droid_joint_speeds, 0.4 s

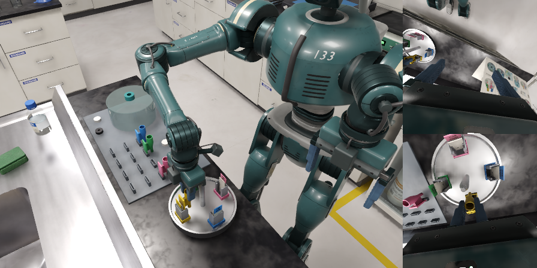R joints 84 23 -94 93 -96 84 -101, 462 -59 116, 0 0 -100, 16 99 0, 21. L joints -22 126 40 125 125 -82 52, 334 249 325, 0 0 -100, 0 100 0, 110. Torso joints 465. Base. Camera 771 355 797, -49 -55 -67, -73 68 -3

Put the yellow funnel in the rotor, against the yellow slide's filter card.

[-0.04, -0.01, -0.02, -0.02, -0.04, -0.04, -0.01, 1.00, 0.00, 0.00, 0.00, 0.00, 0.00, 0.00, 0.00, 0.00, 0.000, 0.000, 0.000, 0.000]
